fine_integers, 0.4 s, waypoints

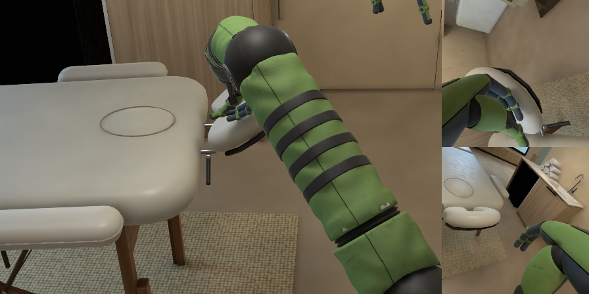R 612 -380 1021, 0 0 -100, 100 0 0, 118, tips 15 -28 141, 23 110 144, 6 110 144. L 823 -14 822, 65 15 -74, 12 95 29, 26, tips 15 -20 147, 23 -62 143, 6 -62 144. Camera -296 747 1483, 73 -49 -48, -59 -80 -8
61247,-38032,102138,-22197,-22205,1,11810,1507,-2774,14082,2316,11015,14384,617,11042,14376,82316,-1426,82166,2739,24176,3081,2647,1490,-2050,14656,2286,-6170,14339,630,-6224,14371

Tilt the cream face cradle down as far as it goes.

61253,-38083,102125,-22204,-22209,5,11810,1507,-2774,14083,2316,11015,14384,617,11042,14376,86377,-6862,82782,1249,25277,122,2647,1491,-2020,14644,2288,-6166,14342,628,-6229,14367
